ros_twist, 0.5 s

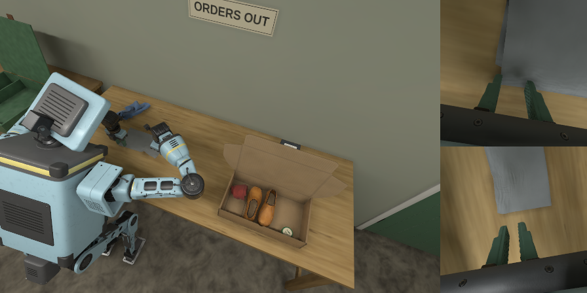R 416 -281 113, 20 29 -94, 98 -10 18, 16. L 430 -10 18, 0 0 -100, -10 -100 0, 36. Base. Camera -200 -740 1071, 60 11 -79, 26 -96 6

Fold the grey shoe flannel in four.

right_twist: {linear: {x: 0.000, y: 0.000, z: 0.000}, angular: {x: 0.00, y: 0.00, z: 0.00}}
right_gripper: {position: 0.016}
left_twist: {linear: {x: 0.000, y: 0.000, z: -0.009}, angular: {x: 0.00, y: 0.00, z: 0.00}}
left_gripper: {position: 0.026}
cmd_vel: {linear: {x: 0.000, y: 0.000}, angular: {z: 0.000}}
